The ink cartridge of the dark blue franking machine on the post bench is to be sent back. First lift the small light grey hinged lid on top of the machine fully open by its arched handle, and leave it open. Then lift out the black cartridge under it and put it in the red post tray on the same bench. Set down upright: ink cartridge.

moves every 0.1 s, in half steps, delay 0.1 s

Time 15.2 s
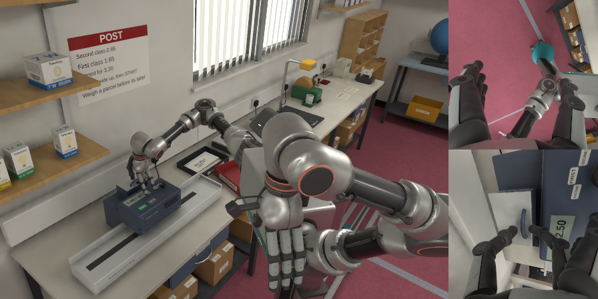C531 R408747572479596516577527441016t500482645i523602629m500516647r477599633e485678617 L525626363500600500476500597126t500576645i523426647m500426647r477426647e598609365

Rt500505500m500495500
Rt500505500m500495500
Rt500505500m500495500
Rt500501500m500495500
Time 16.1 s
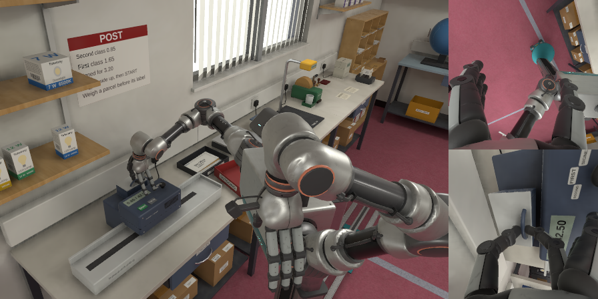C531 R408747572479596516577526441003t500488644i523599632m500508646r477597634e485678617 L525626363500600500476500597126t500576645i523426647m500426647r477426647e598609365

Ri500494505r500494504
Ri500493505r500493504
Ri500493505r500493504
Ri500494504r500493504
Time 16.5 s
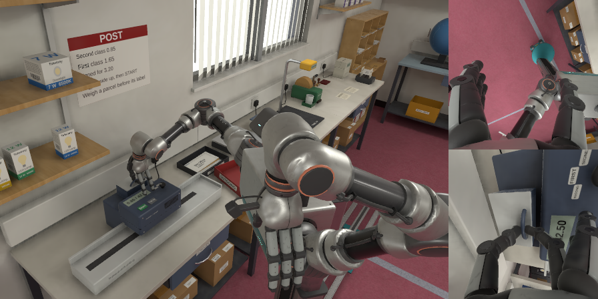C531 R408747572479596516577527441003t500488644i523591638m500508646r477589639e485678617 L525626363500600500476500597126t500576645i523426647m500426647r477426647e598609365

Ri500494503r500493504
Ri500496502r500493504
Ri500497502
R501496499i500495502
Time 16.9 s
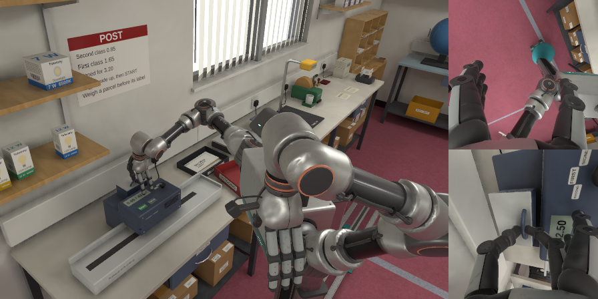C531 R408747572479596516577526441003t500488644i523585642m500508646r477581644e485678617 L525626363500600500476500597126t500576645i523426647m500426647r477426647e598609365

hold
Ri500498501r500499500
Ri500497501
hold
R500496500499500499500
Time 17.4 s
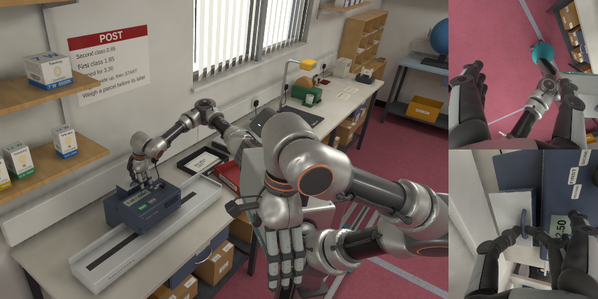C531 R408747572479596516577526441003t500488644i523580644m500508646r477578645e485678617 L525626364500600500476500597126t500576645i523426647m500426647r477426647e598609365

R497488500496500496500
R493478504496500493500
R489472508494500491500
R484468513492500489500
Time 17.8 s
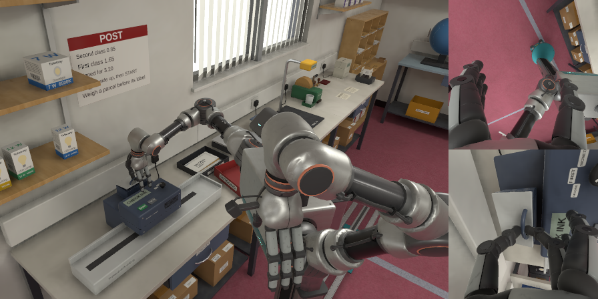C531 R407744573483598513578522441003t500488644i523578645m500508646r477578645e485677617 L525626364500600500476500597126t500576645i523426647m500426647r477426647e598609365

R479466515489500486500
R474470520489500483500
R470472524487500481500t500511495m500487494r500499500
R466474525486500480500
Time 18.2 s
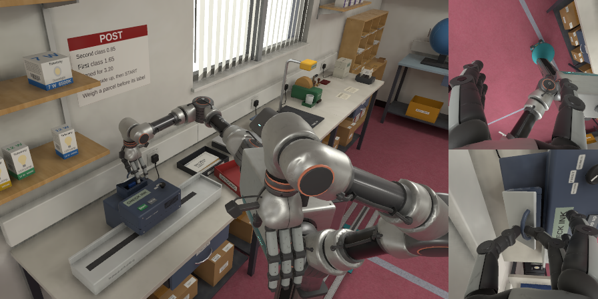C531 R402737577494600504579507440003t500487645i523578645m500508645r477578645e482674615 L525626364500600500476500597126t500576645i523426647m500426647r477426647e598609365

R464480527486500480500
R464486527486500480500
R464490527487500481500e455486457
R467496527487500484500e452488454
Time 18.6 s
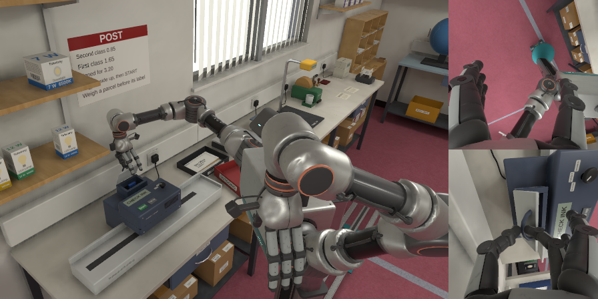C531 R394734582510599492579487440003t500487645i523578645m500508645r477577645e473671608 L525626363500600500476500597126t500576645i523426647m500426647r477426647e598609365

R470500524489502486500
R476502518492502486500
R481504515493500490500t500507497m500488495
R487506510496500493500t500501500i500503499m500497499r500504499
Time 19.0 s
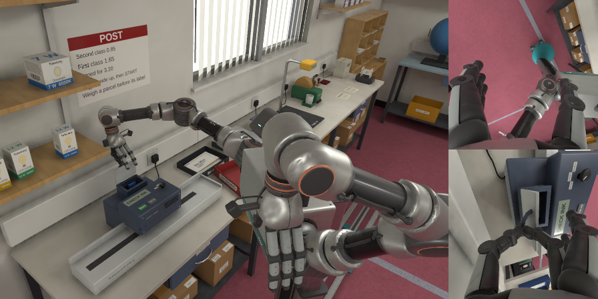C531 R389734587522596483576473441000t500493643i523578645m500506645r477577645e462670597 L525626363500600500476500597126t500576645i523426647m500426647r477426647e598609365

R491506506i500507497m500496498r500508497
Rt500501500i500507496m500494498r500507497
R499504501500500500500t500502500i500505498m500492497
Rt500503499i500501499m500491496r500501499
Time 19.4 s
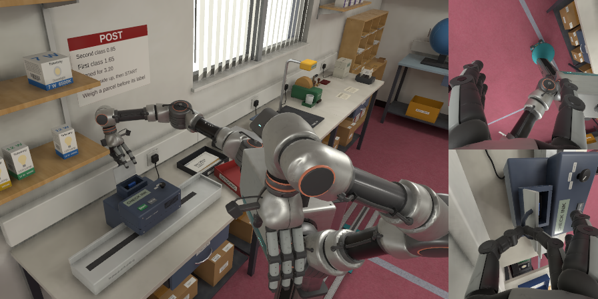C531 R387734588524595482576470442000t500493643i523584642m500506645r477584642e459671592 L526626363500600500476500597126t500576645i523426647m500426647r477426647e598609365

Ri500498501m500490495r500499500
Rt500504498m500489494r500497501
Rt500491502i500514491m500508501r500513491
R500500500r500515491
R500492500501500501500t500489503i500513491m500510502r500514490
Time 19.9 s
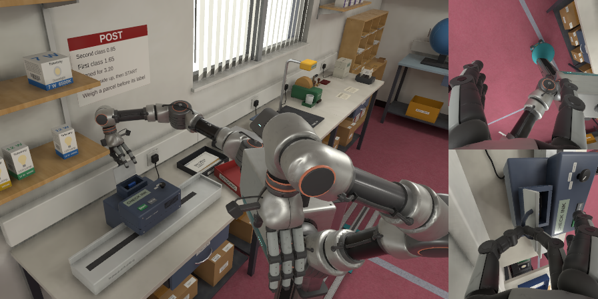C531 R387734588524595481576470442000t500491643i523590639m500508645r477589639e458671592 L526626363500600500476500597126t500576645i523426647m500426647r477426647e598609365

R501480501504500504500i500509493m500508502r500509493
R509468497507502510500t500494501i500506495m500508501
R520460486513506516500t500491500m500509500
R530464479514522517500t500486500m500513500
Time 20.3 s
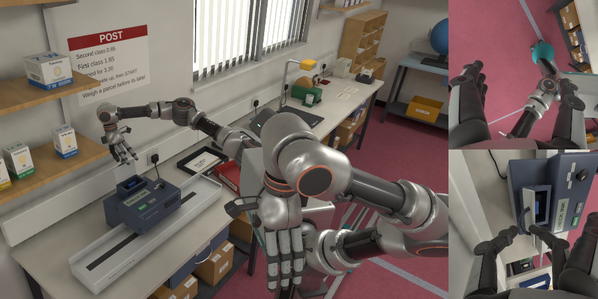C531 R388729587519597485576476440019t500482645i523602630m500518647r477599632e462669596 L525626363500600500476500597126t500576645i523426647m500426647r477426647e598609365

R537476475511544517500t500485500m500514500r500504497e564488560
R538488473507560513500m500510500
R536498473504566510500r500502498
R534502475503568509500
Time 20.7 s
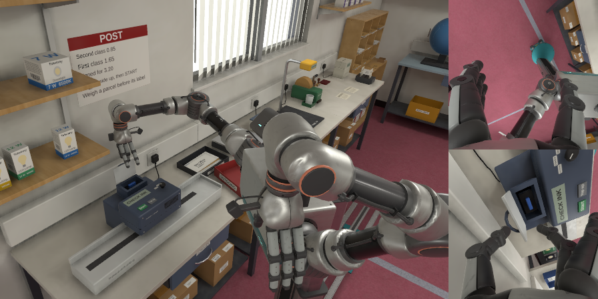C531 R396724581503600491552491415047t500467645i523602629m500532647r477602629e475667609 L526626363500600500476500597126t500576645i523426647m500426647r477426647e598609365

R534500475503568509500
R533504476504568507500
R528508478503568509500
R520518483503566509500e518510513
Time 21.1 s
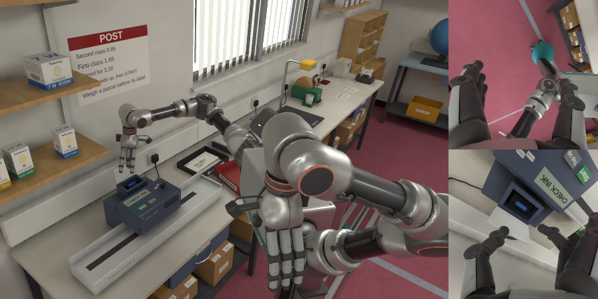C531 R403725576492600496502496400050t500466645i523602629m500533647r477603629e484670616 L525626363500600500476500597126t500576645i523426647m500426647r477426647e598609365

R513530490503566509500e508504506
R504540496503566509500
R497548500503562509500
R494546503503546506500
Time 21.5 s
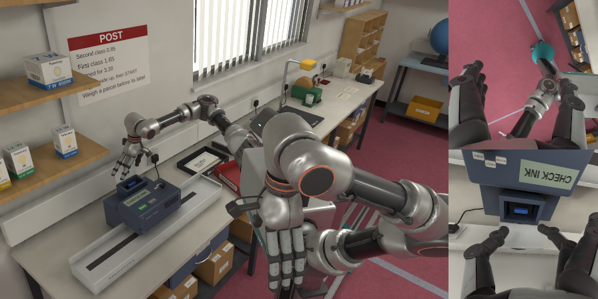C531 R405732574485599505453497412050t500466645i523602629m500533647r477603629e486672617 L525626363500600500476500597126t500576645i523426647m500426647r477426647e598609365

R499536501501522501500
R501522501500506500500
hold
hold
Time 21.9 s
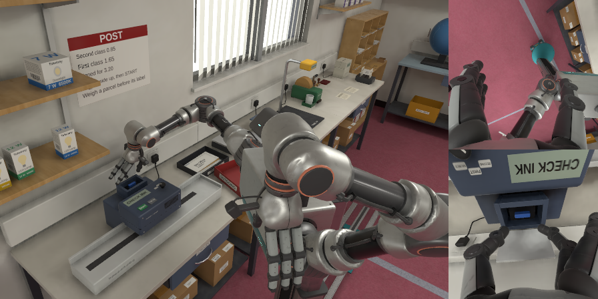C531 R404739575485598508440498420050t500466645i523602629m500533647r477603629e485674617 L525626363500600500476500597126t500576645i523426647m500426647r477426647e598609365

R500500500
hold
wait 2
R499500501
hold
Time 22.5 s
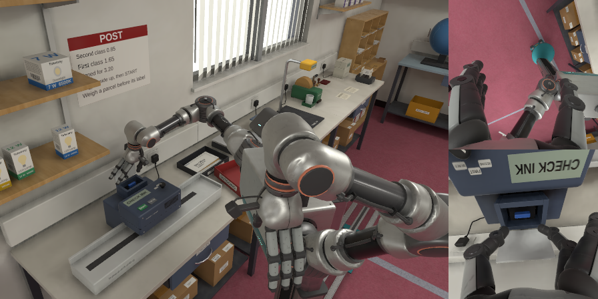C531 R404739575485598508440497420050t500466645i523602629m500533647r477603629e485674617 L525626363500600500476500597126t500576645i523426647m500426647r477426647e598609365

hold
hold
R496514501501502501500
R491528503
R489540506
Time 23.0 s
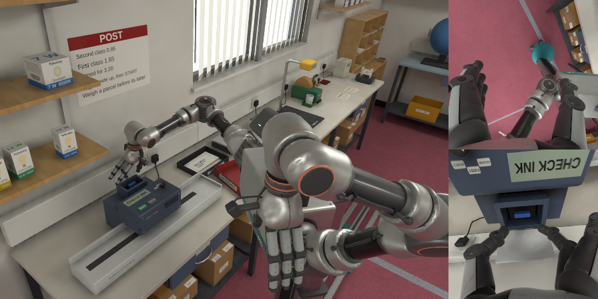C531 R404740575484598509439498421050t500466645i523602629m500533647r477603629e485674617 L525626363500600500476500597126t500576645i523426647m500426647r477426647e598609365

R487548507
R491550506
R497546503
R499534501
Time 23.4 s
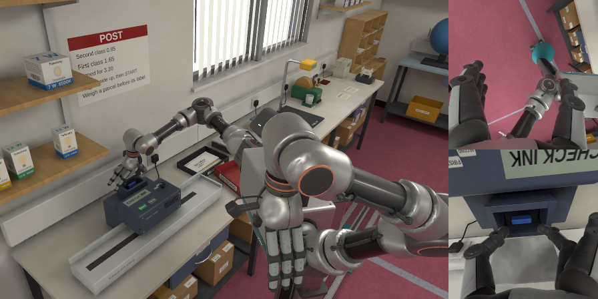C531 R402750576485598509439498421050t500465645i523602629m500533647r477603629e482676615 L525626363500600500476500597126t500576645i523426647m500426647r477426647e598609365

R500522500
R501512499
hold
Rm500503500
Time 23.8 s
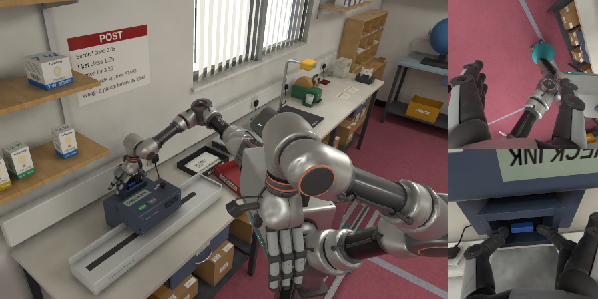C531 R402755576484598509439497421047t500465645i523602629m500530646r477603629e482677615 L526626363500600500476500597126t500576645i523426647m500426647r477426647e598609365

Rt500503499m500498500
Rt500506499m500496500
hold
Rt500505500m500496500
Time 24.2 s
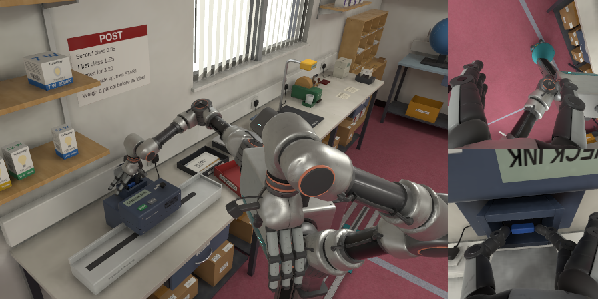C531 R402756576484598509439497421042t500468645i523602629m500528646r477603629e482678615 L526626363500600500476500597126t500576645i523426647m500426647r477426647e598609365

Rt500502500
Rt500508498i500496503m500487497r500496504
Rt500514496i500494505m500478493r500494505
Rt500516495i500494505m500476492r500494505
Rt500518495i500494505m500476492r500494505
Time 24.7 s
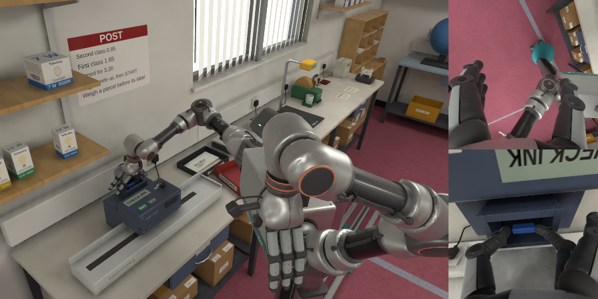C531 R402756576484598509439497421039t500469645i523599632m500526646r477600632e482678615 L526626363500600500476500597126t500576645i523426647m500426647r477426647e598609365

Ri500494505r500494505
Ri500493505r500494505
Ri500493504r500494504
Ri500493504
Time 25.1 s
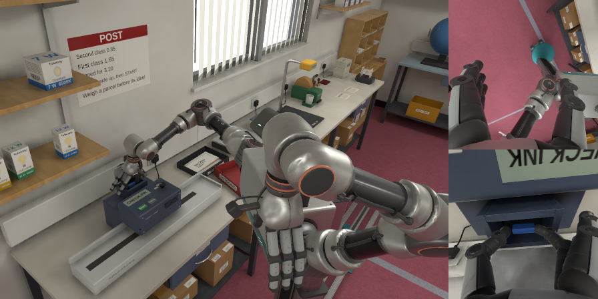C531 R402756576484598509439497421039t500469645i523592638m500526646r477593637e482677615 L526626363500600500476500597126t500576645i523426647m500426647r477426647e598609365

R499500501i500493504r500497502
R499492501i500493504m500477493r500496502
R500478500
R500464500t500511497i500495502m500485495r500497502
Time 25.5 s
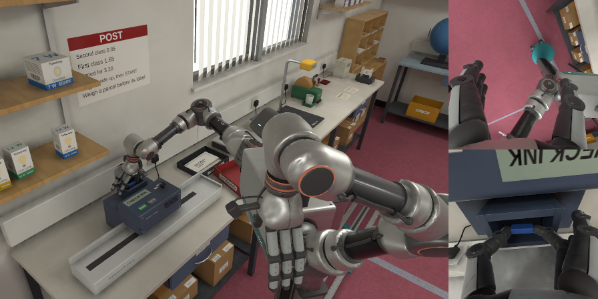C531 R401755576484598509439498421034t500472645i523584643m500524645r477588641e482677615 L525626363500600500476500597126t500576645i523426647m500426647r477426647e598609365

R500452500t500506499m500490498r500495502
R501440499t500508498i500497501m500488497r500496502
R503432497t500510498m500485496r500498501
R509422494t500512497m500482494r500497501
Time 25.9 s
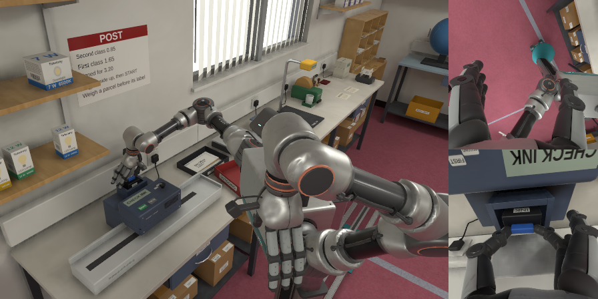C531 R402745576484598509439497421035t500471645i523578645m500524646r477582643e483676616 L525626363500600500476500597126t500576645i523426647m500426647r477426647e598609365

R518420490t500514496m500480493
R541444479t500515496m500478492
R564474468t500516495m500477491r500498501
R565490467
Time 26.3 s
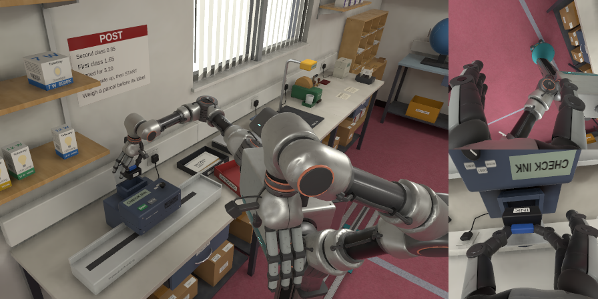C531 R407729574484598509439497421034t500472645i523578645m500524646r477579645e487674618 L525626363500600500476500597126t500576645i523426647m500426647r477426647e598609365

R558498471
R547500476499502499500
R534500481
R518502490t500513496m500480493
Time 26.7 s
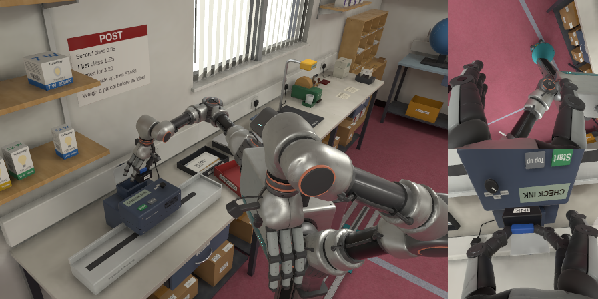C531 R419728567483598509439497421034t500472645i523578645m500524646r477578645e492676621 L526626363500600500476500597126t500576645i523426647m500426647r477426647e598609365

R506502497t500508498m500488496r500499500
Rt500506499m500490498
R500500500t500507498m500489497
Rt500510497m500484495r500501500
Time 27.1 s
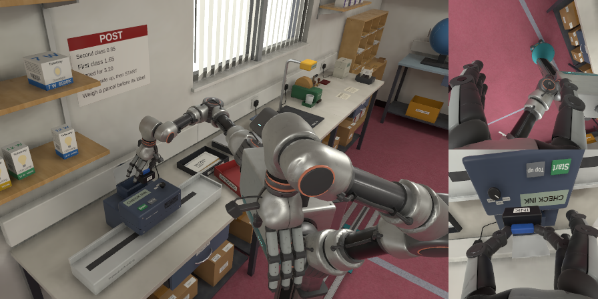C531 R422728566484598509439497421035t500472645i523578645m500525646r477577645e492677621 L525626363500600500476500597126t500576645i523426647m500426647r477426647e598609365

Rt500512497m500482494 B500500495
Rt500513496m500479493 B499499485
Rt500515496m500477492 B498498474
Rm500476491 B497498464
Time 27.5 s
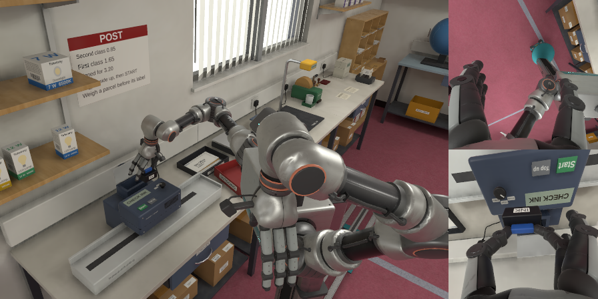C531 R425728570484598509436497423034t500472645i523578645m500524646r477578645e495677622 L522626364500600500479500598126t500576645i523426647m500426647r477426647e596609365

B497498455
Rt500513496m500480493 B497497447
Rt500508498m500488496r500499500 B496496440
Rt500506498m500490497 B496495434
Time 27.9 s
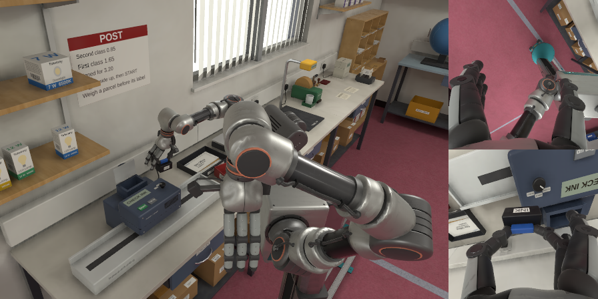C531 R441728592486598511426497433034t500472645i523578645m500524646r477578645e517677632 L507626374500600500493500600126t500576645i523426647m500426647r477426647e582609363

B496495429
Rt500507499r500501500 B495495425
B496494423
B497493423
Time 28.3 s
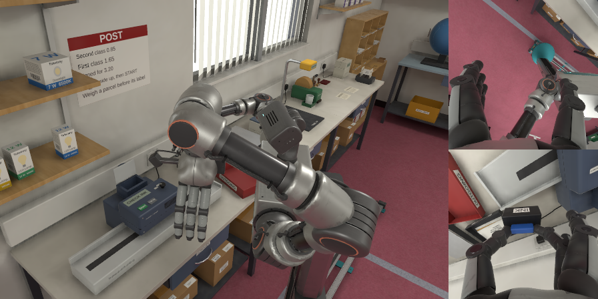C531 R471728619489598514413497452035t500471645i523578645m500524646r477578645e553677641 L487626393500600500516500599126t500576645i523426647m500426647r477426647e558609365

B497493424
B497494427
B498494431
B499494436
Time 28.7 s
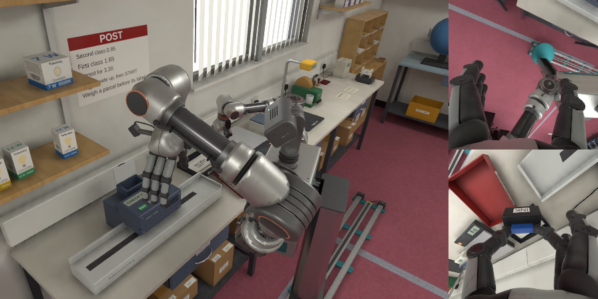C531 R508728641492598516404497473035t500471645i523578645m500524646r477578645e593677643 L470626417500600500538500592126t500576645i523426647m500426647r477426647e532609373

B498495442
B499496450
B500496459
B499497468
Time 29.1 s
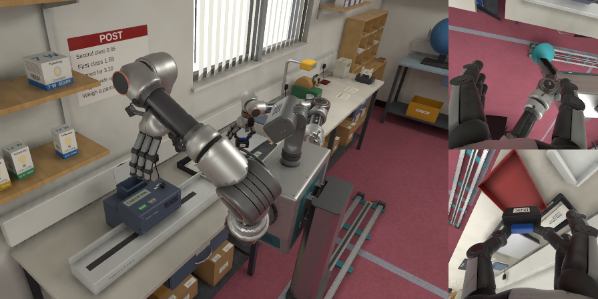C531 R537728651495598518401497490035t500471645i523578645m500524646r477578645e623677638 L462626437500600500554500584126t500576645i523426647m500426647r477426647e514609384

B500498478
B501499489
hold
hold
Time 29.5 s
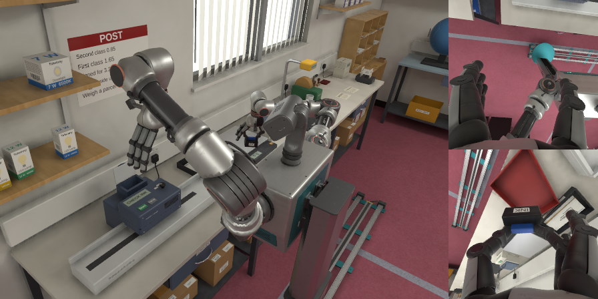C531 R547728654496598518400497496035t500471645i523578645m500524646r477578645e634677635 L459626444500600500558500581126t500576645i523426647m500426647r477426647e508609389

hold
hold
hold
hold
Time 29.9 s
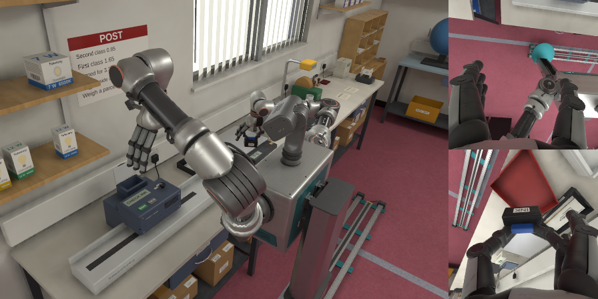C531 R546728653496598518400497496035t500471645i523578645m500524646r477578645e634677635 L459626443500600500558500581126t500576645i523426647m500426647r477426647e508609389

hold
hold
hold
R501514501
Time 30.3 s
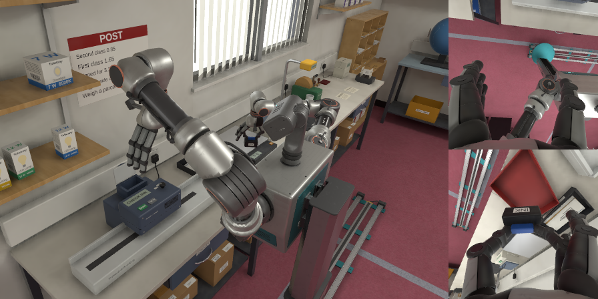C531 R546728653496598518400497496035t500471645i523578645m500524646r477578645e634677635 L459626444500600500558500581126t500576645i523426647m500426647r477426647e508609389

R503530506
R504542510
R504552510
R506566511t500508498m500488497
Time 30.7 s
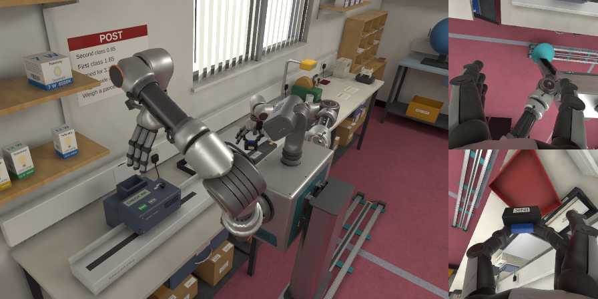C531 R547736655496598518400497496035t500471645i523578645m500524646r477578645e635678635 L459626444500600500558500581126t500576645i523426647m500426647r477426647e508609389

R507576513t500510497m500486495
R507586516t500511497m500483495
R508594517t500513496m500481493
R508598517t500514496m500479492
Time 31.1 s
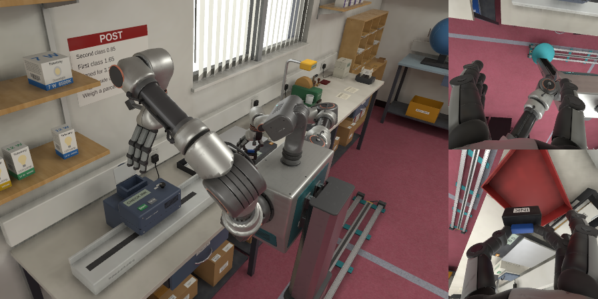C531 R549754658497598518400497496035t500472645i523578645m500524646r477578645e634682635 L459626443500600500558500581126t500576645i523426647m500426647r477426647e508609389

R506598514t500516495m500476491
R503594509
R503588503
R501578501
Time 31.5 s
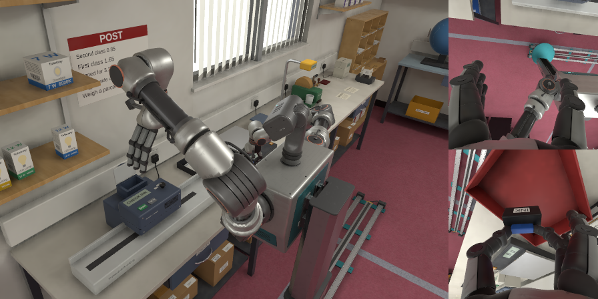C531 R550775661497598518400498496034t500472645i523578645m500524646r477578645e631685637 L459626444500600500558500581126t500576645i523426647m500426647r477426647e508609389

R500566500
R500554500
R500542500
R500530500
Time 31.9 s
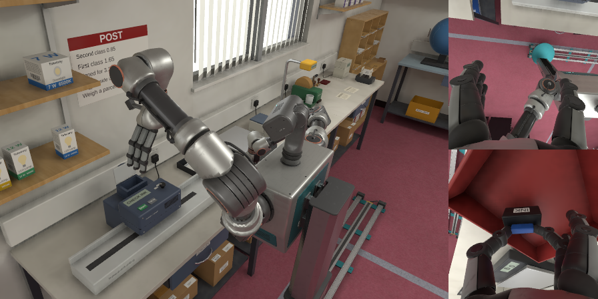C531 R550789661497598518400497496034t500472645i523578645m500524646r477578645e625689639 L459626444500600500558500581126t500576645i523426647m500426647r477426647e508609389

R501520499
Rt500510498m500484495
Rt500506499m500490497
R500502500
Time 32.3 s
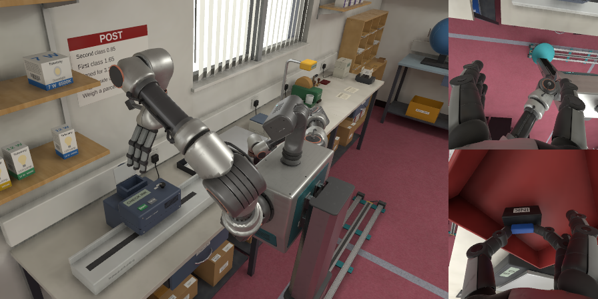C531 R550793661496598518400497496035t500472645i523578645m500524646r477578645e624690639 L459626443500600500558500581126t500576645i523426647m500426647r477426647e508609389

Rt500507498m500488496
Rt500506498m500490497
Rt500502499m500496499
Rt500499500m500501500
Rt500498500m500501500
Rt500498500m500502500
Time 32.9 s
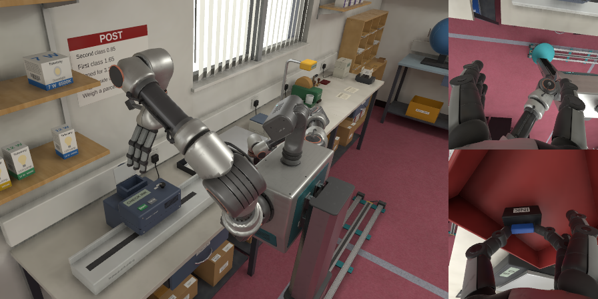C531 R550793661497598518400497496037t500471644i523578645m500526646r477578645e624690639 L459626443500600500558500581126t500576645i523426647m500426647r477426647e508609389

Rt500497501m500502500
Rt500493501i500505498m500506500r500505498
Rt500491500i500513493m500507500r500514492
Rt500490500i500514492r500514492
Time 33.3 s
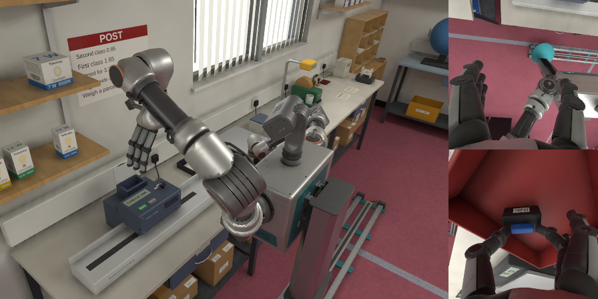C531 R550793661496598518400497496044t500468645i523580644m500530646r477581644e624690639 L459626443500600500558500581126t500576645i523426647m500426647r477426647e508609389

Rt500493500i500513491r500512492
R500498500t500499500i500512492r500511492
R500484500i500509493r500510492
R500466500t500502500i500507495
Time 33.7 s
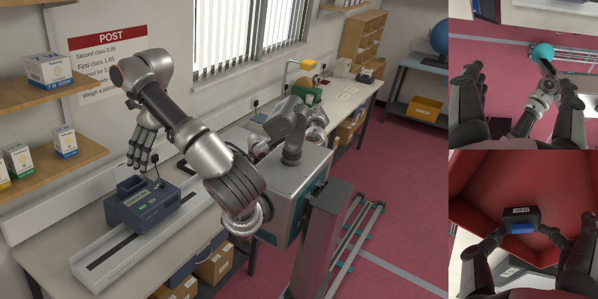C531 R550792661496598518400497496055t500461645i523598633m500534646r477597634e624690639 L459626444500600500558500581126t500576645i523426647m500426647r477426647e508609389

R499448499r500504496
R500432497i500504496
R500418492i500503497
R500410489r500501499
